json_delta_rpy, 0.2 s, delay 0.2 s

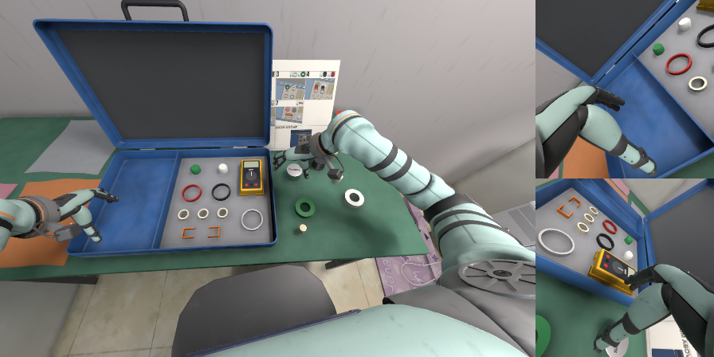R 430 -158 885, 0 1 -100, 51 86 0, 81, tips 12 -9 104, 18 88 105, 3 88 105. L 360 308 919, -10 0 -99, -99 1 10, 81, tips 13 10 103, 18 -89 104, 3 -89 105. Base. Head -12 49. Camera 149 -15 1324, 52 -13 -85, -20 -98 3

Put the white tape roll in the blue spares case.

{"right": {"position": {"x": -15.9, "y": -41.6, "z": -2.3}, "rotation": {"roll": 0.3, "pitch": -0.1, "yaw": -6.8}}, "left": {"position": {"x": -0.1, "y": -0.3, "z": 0.2}}}
